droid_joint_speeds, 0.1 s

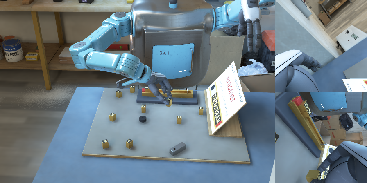R joints 98 38 -74 83 127 -76 -114, 559 -88 91, 37 48 -79, -80 60 -1, 6, tips 15 31 124, 15 61 126, 6 44 67. L joints 142 21 -92 60 92 -89 40, 627 149 348, 0 0 -100, -100 0 0, 96, tips 15 12 123, 21 -106 124, 4 -106 125. Torso joints 187. Camera 1634 -278 816, -84 6 -53, 9 100 -3

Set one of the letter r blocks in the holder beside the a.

[-0.20, 0.43, 0.14, 0.88, 0.18, -0.37, -0.18, 1.00, 0.000, 0.000, 0.000, 0.000, 0.000, 0.000, 0.000, 0.000, 0.000, -0.04, 0.03, -0.01, 0.07, -0.01, 0.03, 0.04, 0.00, 0.000, 0.000, 0.000, 0.000, 0.000, 0.000, 0.000, 0.000, 0.000, 0.016]
